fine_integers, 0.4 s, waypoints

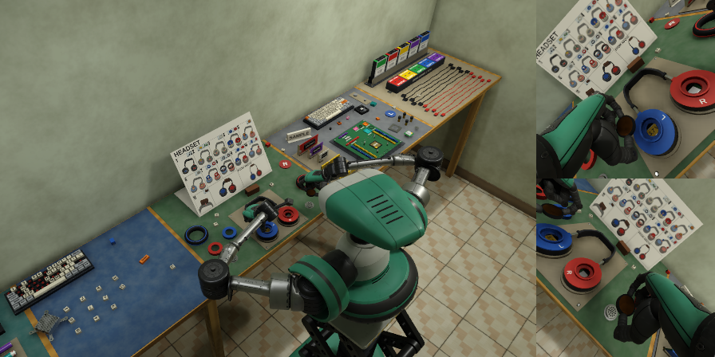R 453 -224 83, 1 0 -100, 97 25 1, 21, tips 17 22 106, 17 71 107, 7 45 62, -10 42 56, -22 42 51. L 492 42 66, 1 0 -100, -97 23 -1, 21, tips 17 -22 107, 17 -71 107, 6 -45 63, -10 -43 56, -22 -42 51. Base. Camera -372 787 1426, 53 -49 -70, -68 -73 0
45348,-22354,8316,19219,24816,125,2149,1668,2188,10640,1700,7138,10734,655,4537,6238,-1002,4220,5607,-2188,4174,5081,49242,4192,6625,-19500,24545,-109,2140,1665,-2150,10698,1684,-7098,10698,619,-4483,6294,-1007,-4253,5608,-2190,-4174,5095,0,0,0

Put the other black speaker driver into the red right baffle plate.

45309,-22591,8299,19243,24841,10,650,1738,2800,10519,1772,6579,10607,658,4458,6291,-1054,4170,5667,-2150,4175,5068,48536,2499,6689,-18962,24967,-109,647,1866,-2950,10398,1787,-6413,10452,619,-4485,6285,-1056,-4205,5663,-2135,-4132,5122,-4,-6,-2
